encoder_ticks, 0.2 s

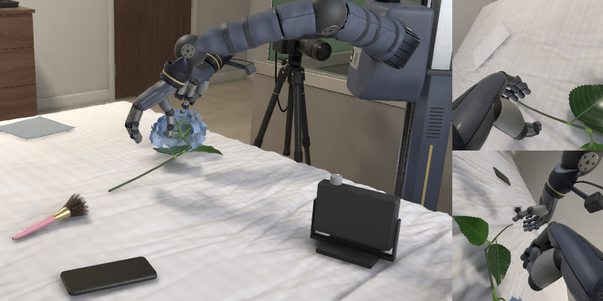R joints 89 -18 -95 50 -113 31 -170, 609 312 138, 40 17 -90, 32 90 31, 0, tips 21 44 80, 17 47 124, 6 43 74, -10 40 66, -23 39 60. L joints -63 133 36 65 115 -40 14, 665 449 108, -11 -2 -99, -99 -11 11, 55, tips 15 -12 124, 21 -82 125, 4 -82 125, -12 -82 122, -27 -84 109. Torso joints 507. Camera 475 1864 547, 1 -95 -31, -100 -3 5
3059,1838,962,2614,760,2399,109,0,21,44,80,17,47,124,6,43,74,-10,40,66,-23,39,60,1336,3566,2452,2791,3359,1596,2213,55,15,-12,124,21,-82,125,4,-82,125,-12,-82,122,-27,-84,109,507

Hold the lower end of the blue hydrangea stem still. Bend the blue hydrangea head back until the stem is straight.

3065,1837,965,2612,769,2403,103,0,22,44,80,17,48,125,6,44,74,-10,40,66,-22,39,59,1344,3566,2449,2791,3363,1593,2210,55,15,-11,124,21,-82,126,4,-82,125,-12,-82,122,-27,-84,109,480
